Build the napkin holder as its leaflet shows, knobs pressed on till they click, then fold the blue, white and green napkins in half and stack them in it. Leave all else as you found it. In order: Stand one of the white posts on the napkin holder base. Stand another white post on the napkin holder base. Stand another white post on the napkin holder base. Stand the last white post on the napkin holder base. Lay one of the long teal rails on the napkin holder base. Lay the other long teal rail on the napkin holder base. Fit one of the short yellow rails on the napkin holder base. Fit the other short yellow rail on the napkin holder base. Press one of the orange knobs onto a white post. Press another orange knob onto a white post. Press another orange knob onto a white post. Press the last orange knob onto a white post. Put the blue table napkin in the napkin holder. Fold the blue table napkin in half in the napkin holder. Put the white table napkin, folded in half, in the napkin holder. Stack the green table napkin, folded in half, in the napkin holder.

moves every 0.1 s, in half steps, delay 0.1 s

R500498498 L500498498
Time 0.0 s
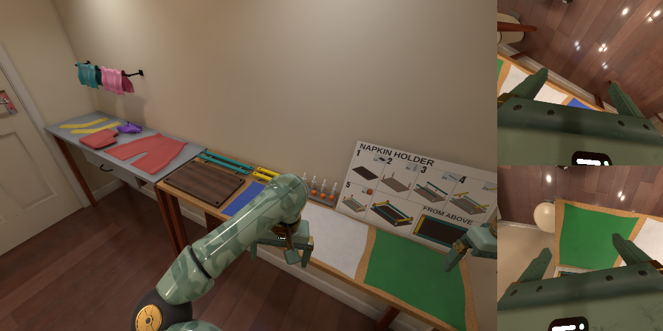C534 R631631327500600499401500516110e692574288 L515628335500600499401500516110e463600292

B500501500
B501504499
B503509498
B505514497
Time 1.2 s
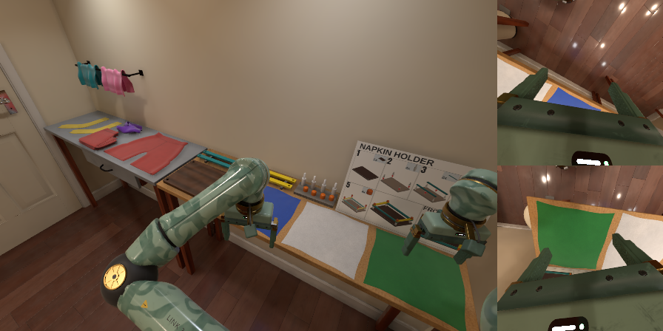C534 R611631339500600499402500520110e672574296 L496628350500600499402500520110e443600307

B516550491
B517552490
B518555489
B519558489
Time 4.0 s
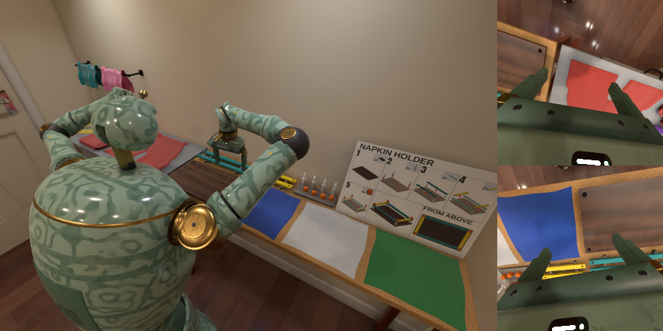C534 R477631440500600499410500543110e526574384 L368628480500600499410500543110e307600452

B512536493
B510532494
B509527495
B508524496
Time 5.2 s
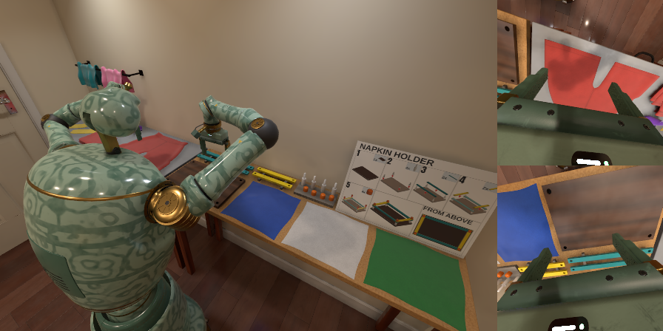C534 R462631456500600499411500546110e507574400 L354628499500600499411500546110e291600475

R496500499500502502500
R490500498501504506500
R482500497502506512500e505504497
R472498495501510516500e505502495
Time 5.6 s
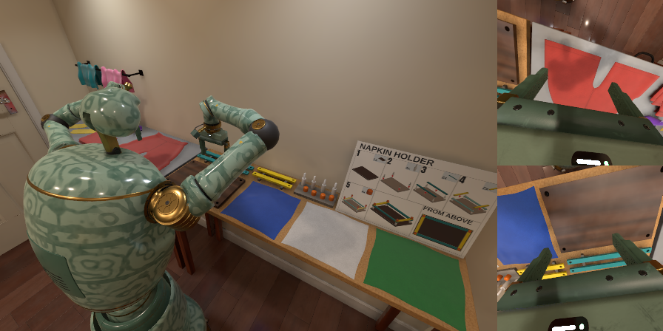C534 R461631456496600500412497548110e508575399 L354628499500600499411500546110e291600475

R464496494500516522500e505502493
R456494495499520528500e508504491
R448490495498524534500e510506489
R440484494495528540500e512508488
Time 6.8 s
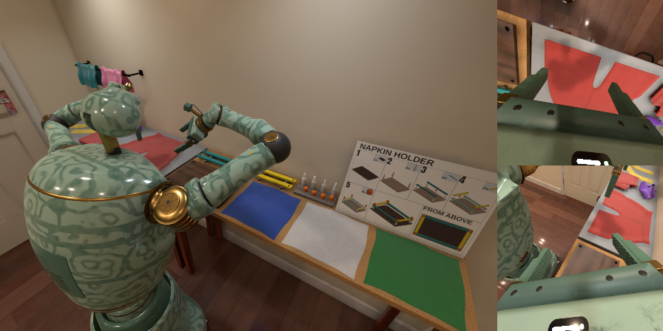C534 R424608457417552518506476597110e515580391 L354628499500600499411500546110e291600475

R500400538441562583500e521526473
R526404551434562588500e519526471
R556412564430564594500
R586424567429566598500
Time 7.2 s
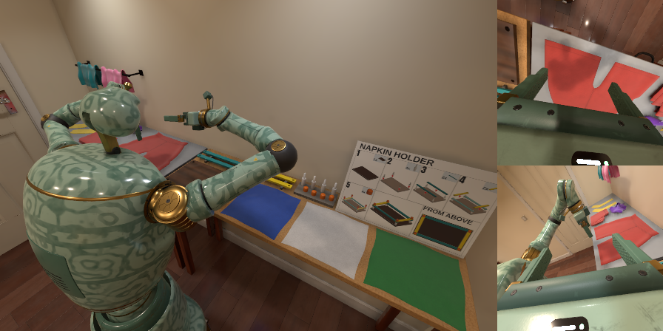C534 R425589465411516542545530584110e519584385 L354628499500600499411500546110e291600475

R613444566429566600500
R636472561428564604500
R648502549430564606500
R651530531432562602500
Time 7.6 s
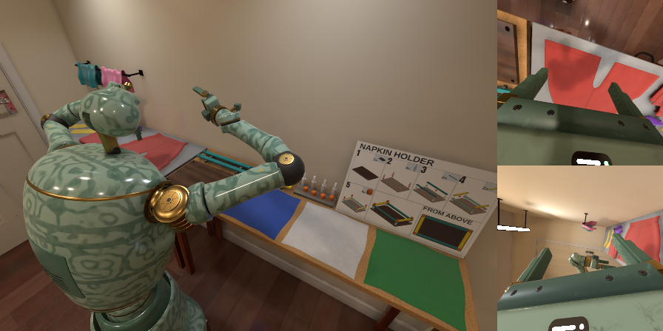C534 R453578481446492584516597519110e523589377 L354628499500600499411500546110e291600475

R646554510435562599500
R637576491437562597500
R623592470440562589500e508524463
R606600451443562584500e506522464
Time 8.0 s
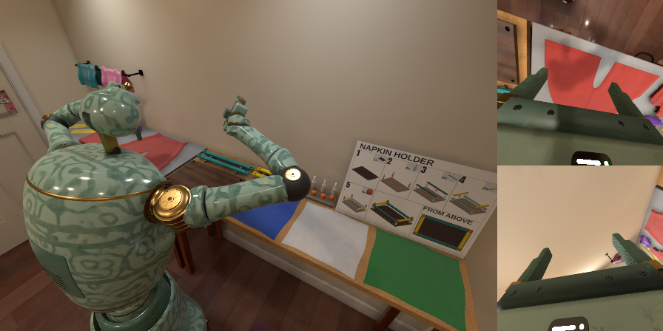C534 R483591482490515598444581482110e526595368 L354628499500600499411500546110e291600475

R588604436447562576500e504516466
R570598422450560567500e501512468
R555592414452556559500e501512468
R543584410455552549500e501514470
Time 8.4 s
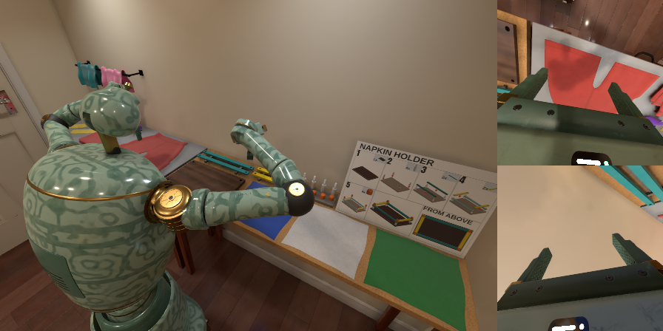C534 R501613467514553584405531496110e527600360 L354628499500600499411500546110e291600475

R532576408457548541500e500512474
R521562410460544536500e500510476
R515548413465540529500e497504479
R511540421468534521500e497502481
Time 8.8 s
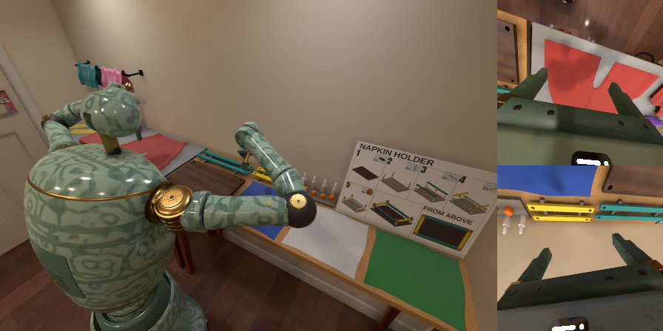C534 R508628447518579558403504525110e527603353 L354628499500600499411500546110e291600475

R508532428473530518500e499506484
R506526438477526514500e499508484
R505520448480520511500
R503512460483516507500
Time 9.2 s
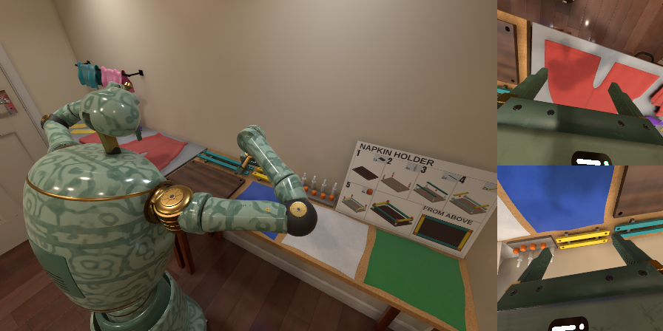C534 R509635432518591538411499545110e527604348 L354628499500600499411500546110e291600475

R501508470487510504500
R501504480493506503500
hold
R498500498498502500500
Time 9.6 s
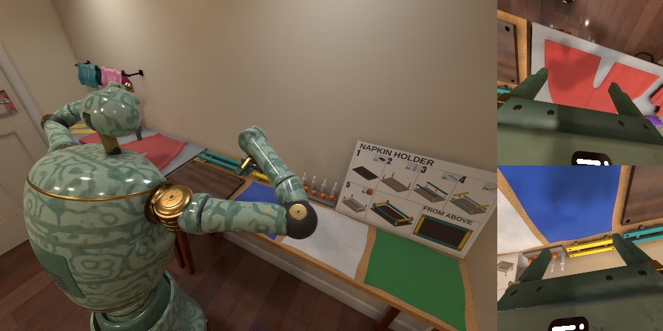C534 R510637427518594530414500551110e526604346 L354628499500600499411500546110e291600475

hold
hold
hold
R515504507500500502494
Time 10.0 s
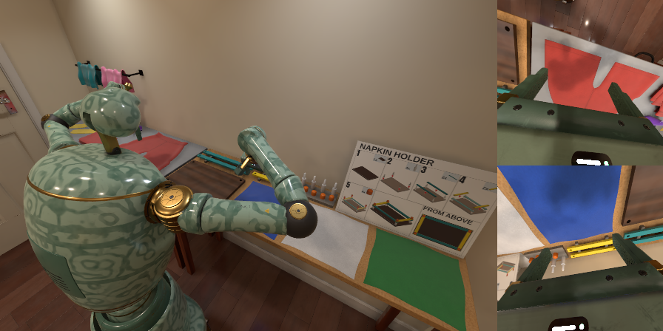C534 R510637427518594529414500552110e526604346 L354628499500600499411500546110e291600475

R534508516498500502482
R551514525496500501500
R564518531495500503487
R570520532495500503500
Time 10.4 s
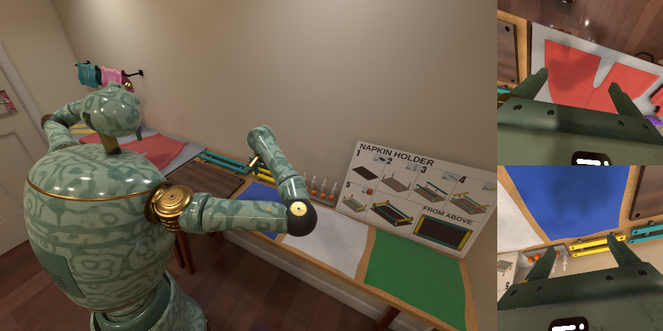C534 R518639431516595527414500552079e527605348 L354628499500600499411500546110e291600475

R569520534496500501488
R569520534496500501500
R571518534498500502487
R571518534498500502500
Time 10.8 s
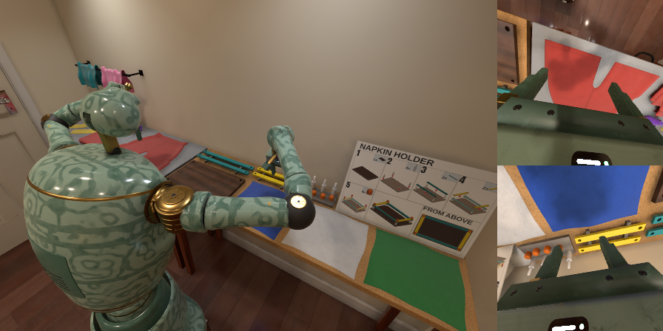C534 R534644439513596523414500551054e528606355 L354628499500600499411500546110e291600475

R569518534496500501488
R569520534496500501500
R567518534496500501494
R557514526
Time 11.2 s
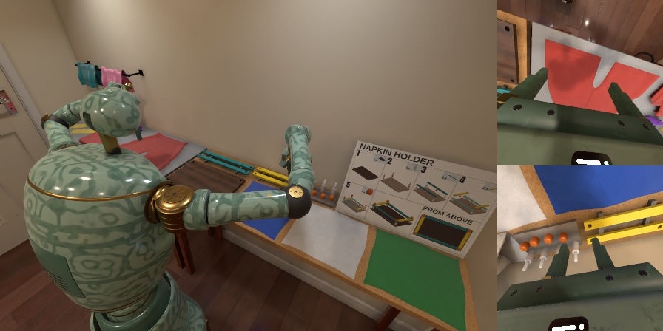C534 R549649446511598519414500551036e528608365 L354628499500600499411500546110e291600475

R539510519498502500500
R521504510
hold
hold
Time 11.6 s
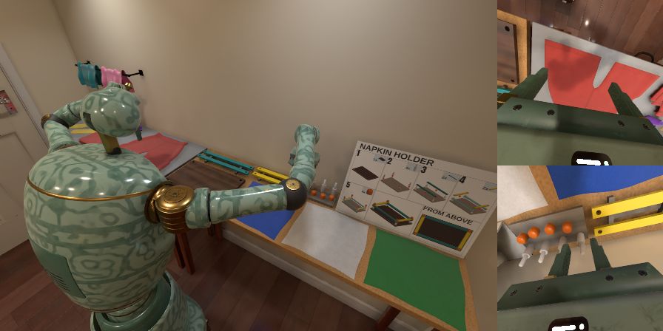C534 R557651450510598517414500552036e527609373 L354628499500600499411500546110e291600475

hold
hold
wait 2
R498496498
hold
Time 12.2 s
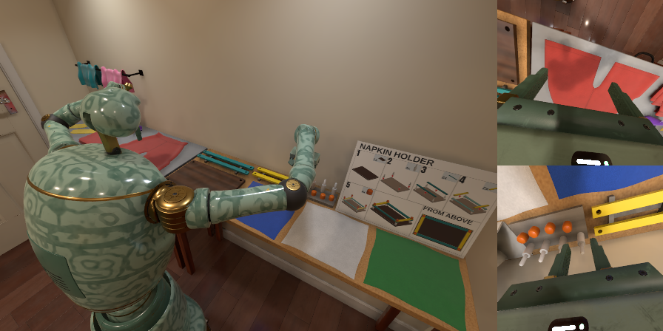C534 R557651450511598517414500552036e527609373 L354628499500600499411500546110e291600475

R500498500
hold
hold
R501508504
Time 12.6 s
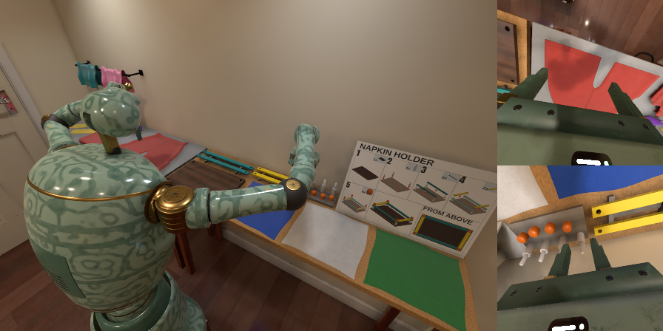C534 R557651450511598517414500552036e527609373 L354628499500600499411500546110e291600475

R507518509500498500497
R510530516
R513540518
R511544516
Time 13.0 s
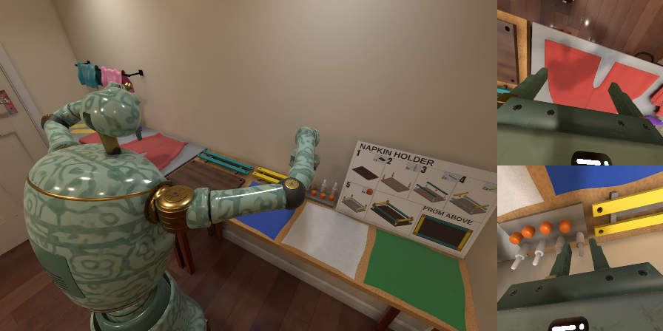C534 R558656453510598517414500551033e526610376 L354628499500600499411500546110e291600475

R508544513
R507536509
R505524507
R502512502
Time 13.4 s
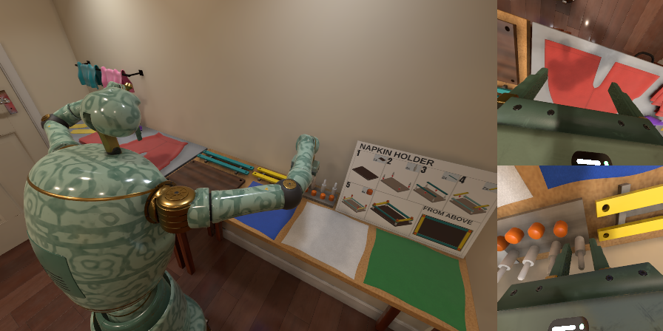C534 R560665455510598517414500551033e525614380 L354628499500600499411500546110e291600475

hold
hold
R500498498502502500467
hold
R498500500500500500500
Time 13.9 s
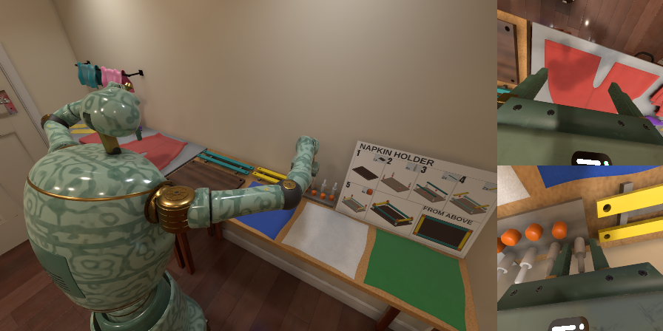C534 R560666456510598518414500552021e525615380 L354628499500600499411500546110e291600475

R498500500
hold
hold
R500480500
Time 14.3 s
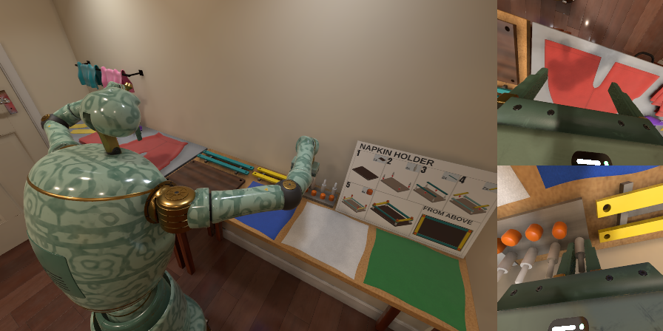C534 R560666456511598518414500552016e525615380 L354628499500600499411500546110e291600475

R498458498
R491434492
R482424485500498500500
R469442481500488500500
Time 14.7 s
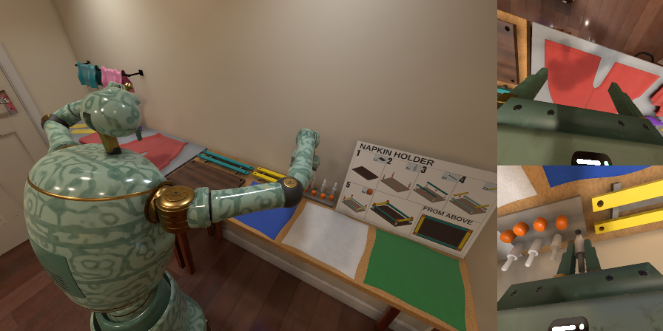C534 R560658455511598518414500551016e526612379 L354628499500600499411500546110e291600475

R457468479500476500500
R444482481498468500500
R434488481498466502500
R430492480500466502500
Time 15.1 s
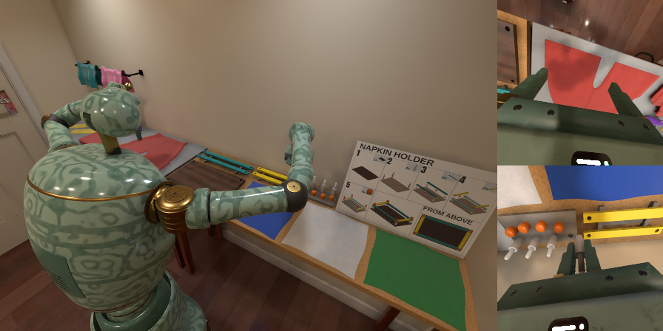C534 R551649451509598520407501537016e527609372 L354628499500600499411500546110e291600475

R432496481500466502500
R436500481500466502500
R437500479500464502500
R437500477500464500500
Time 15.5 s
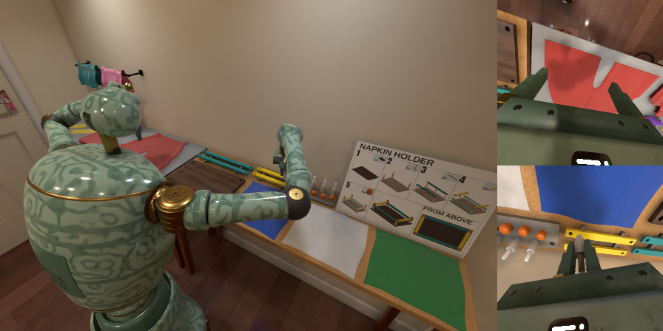C534 R534648447502598521400500509016e528610365 L354628499500600499411500546110e291600475

R437500477500466500500
R437500477498466502500
R437500475498466502500
R439502476500466500500
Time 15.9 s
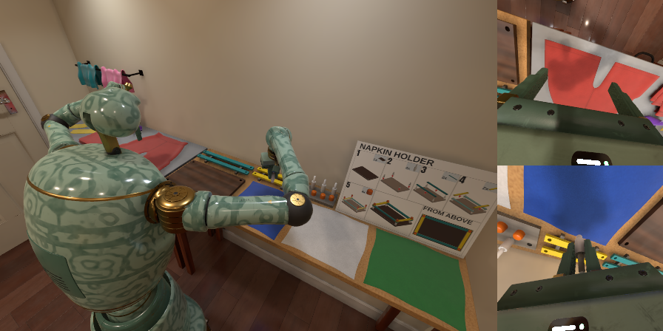C534 R521648442497598520401500483016e528610361 L354628499500600499411500546110e291600475

R439502476500466500500
R439502476500466502500
R439500476500466502500
R439500476500466500500
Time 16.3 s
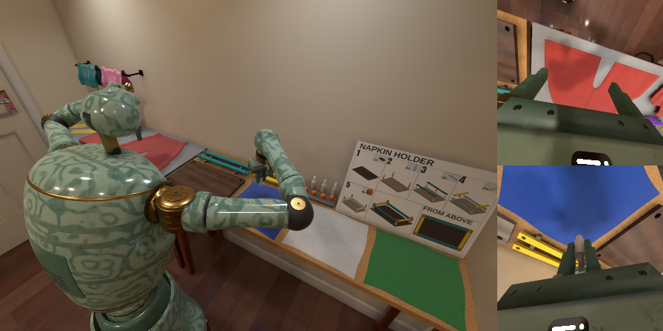C534 R507649436492598519409500458016e528611357 L354628499500600499411500546110e291600475

R439500476498466500500
R441502476498466502500
R443502478500466502500
R445502479500466500500
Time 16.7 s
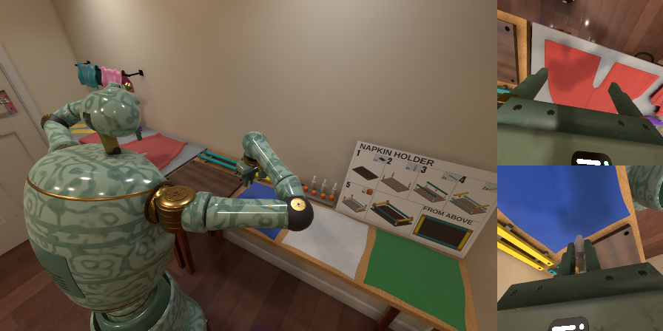C534 R494649431487598516423500436016e528611357 L354628499500600499411500546110e291600475

R446502481500466500500e500494510
R448502483500466500500
R448500483500466500500
R450502484498466502500
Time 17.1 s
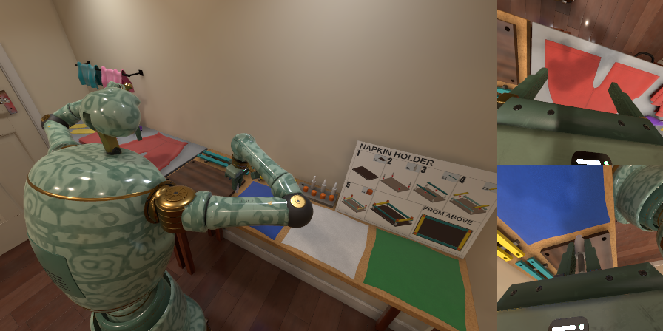C534 R483649427484598512442501418016e528610359 L354628499500600499411500546110e291600475

R452502486498466502500
R453504490500466500500
R455506492500468500500
R456510495500468500500
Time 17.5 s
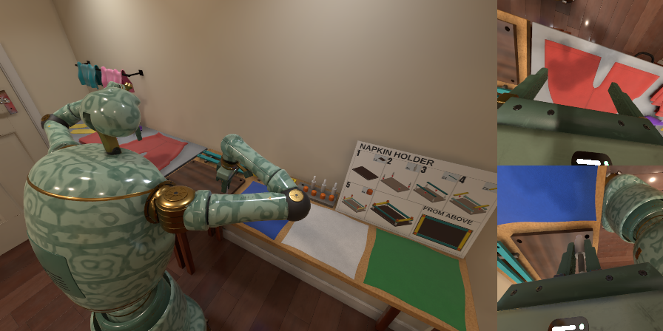C534 R472650425481598507466500406016e528611365 L354628499500600499411500546110e291600475

R460514495500468500500
R468514497500474500500
R478510498500482500500
R488504498502490502500
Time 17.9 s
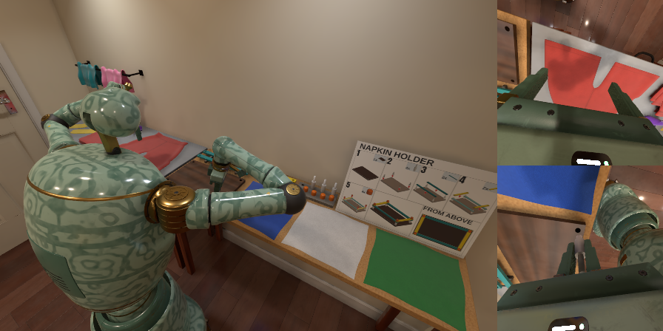C534 R464653424480598502487500401016e527613373 L354628499500600499411500546110e291600475

hold
R500500498500500500500
hold
R500502500
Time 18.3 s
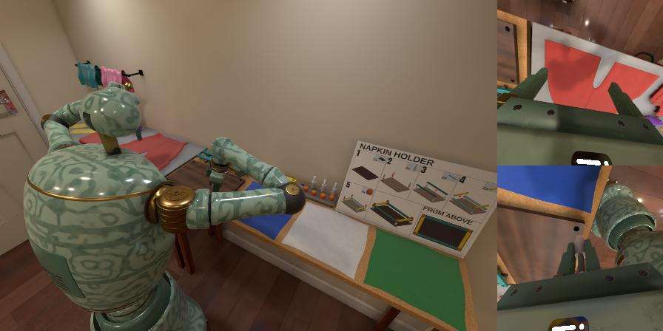C534 R463654424479598502490500401016e527614374 L354628499500600499411500546110e291600475

R500512502
R499522504
R501528504
R501528504
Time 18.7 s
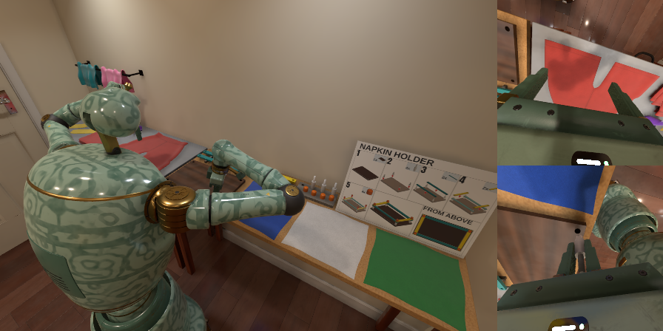C534 R463657425479598502490500401016e526616375 L354628499500600499411500546110e291600475

R500516502
hold
hold
R500504500
R500510500
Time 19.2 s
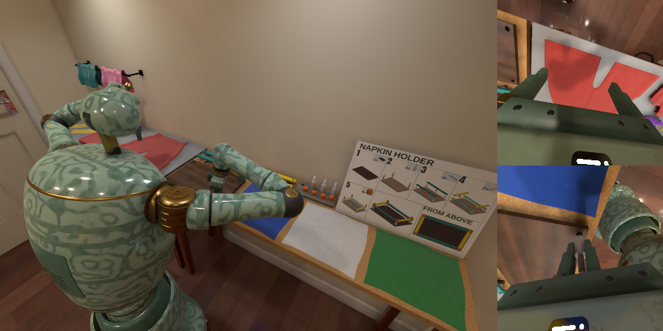C534 R463660425479598502490500401016e526618375 L354628499500600499411500546110e291600475

R498512498
R498512498
R500512498
R500512500
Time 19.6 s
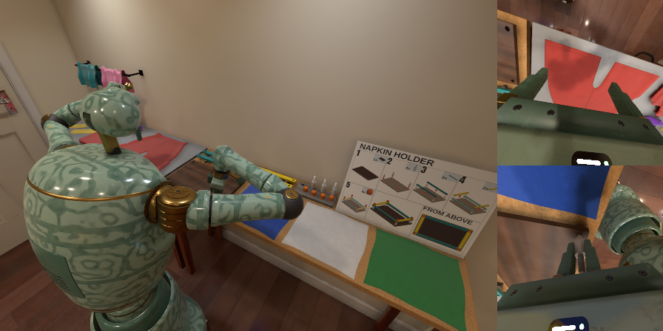C534 R463663425479598502490500401016e526620374 L354628499500600499411500546110e291600475

R500512500
R500510500
R500506500
hold
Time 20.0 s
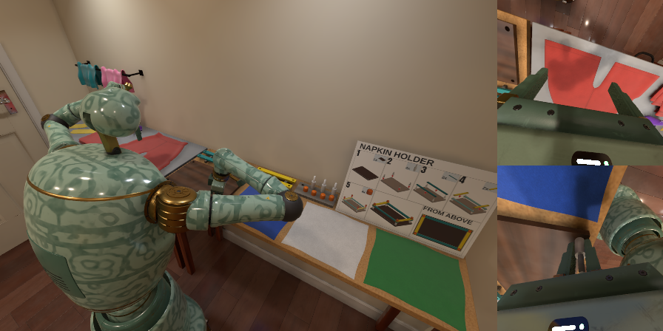C534 R463665425479598502490500401016e526621374 L354628499500600499411500546110e291600475

hold
R500506500
R500510500
R500512500
R500514500
hold
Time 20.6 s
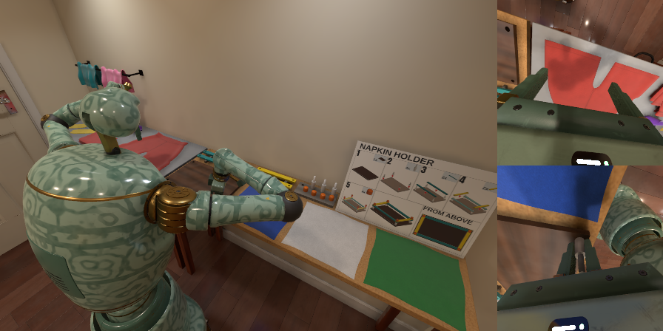C534 R463665425479598502490500401016e526621374 L354628499500600499411500546110e291600475

hold
R500510500
R500504500
R500498500
R500494498
hold
